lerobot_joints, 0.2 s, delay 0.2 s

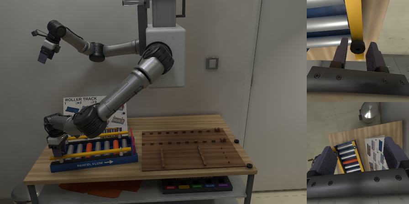R joints 77 18 -52 90 48 -107 52, 635 -90 540, 50 0 -87, 0 -100 0, 94. L joints 53 29 -79 77 60 -76 -140, 546 174 112, 0 0 -100, 14 99 0, 38. Torso joints 521. Base. Camera 95 1270 810, -2 -93 -37, -100 4 -3
{"right_j1.pos": 77.2, "right_j2.pos": 17.7, "right_j3.pos": -51.8, "right_j4.pos": 90.0, "right_j5.pos": 47.6, "right_j6.pos": -107.0, "right_j7.pos": 51.8, "right_grip.pos": 100, "left_j1.pos": 53.4, "left_j2.pos": 29.0, "left_j3.pos": -78.9, "left_j4.pos": 76.6, "left_j5.pos": 60.5, "left_j6.pos": -75.7, "left_j7.pos": -139.8, "left_grip.pos": 41, "t1.pos": 521.0, "forward.pos": 0.0, "left.pos": 0.0, "turn_left.pos": 0.0}

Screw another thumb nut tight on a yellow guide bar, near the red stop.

{"right_j1.pos": 77.2, "right_j2.pos": 17.7, "right_j3.pos": -51.8, "right_j4.pos": 90.1, "right_j5.pos": 47.6, "right_j6.pos": -107.0, "right_j7.pos": 51.8, "right_grip.pos": 100, "left_j1.pos": 51.2, "left_j2.pos": 35.0, "left_j3.pos": -77.0, "left_j4.pos": 91.6, "left_j5.pos": 58.4, "left_j6.pos": -80.8, "left_j7.pos": -120.4, "left_grip.pos": 41, "t1.pos": 520.9, "forward.pos": -0.1, "left.pos": 0.0, "turn_left.pos": 0.0}
